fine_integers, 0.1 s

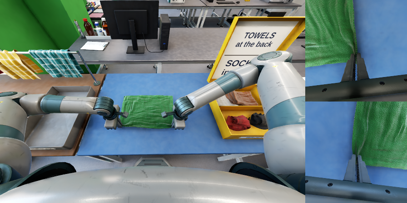R 389 -138 16, 6 1 -100, 100 0 6, 5. L 389 217 16, 6 0 -100, -100 0 -6, 6. Base. Head 0 54. Camera 127 1 655, 58 0 -81, 0 -100 0
38920,-13825,1570,21979,21880,790,489,38906,21662,1619,-21852,21931,-632,572,0,0,0,1,9487

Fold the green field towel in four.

38811,-13894,1302,21995,21885,722,340,38804,21681,1430,-21846,21939,-590,319,2,-5,2,10,9485
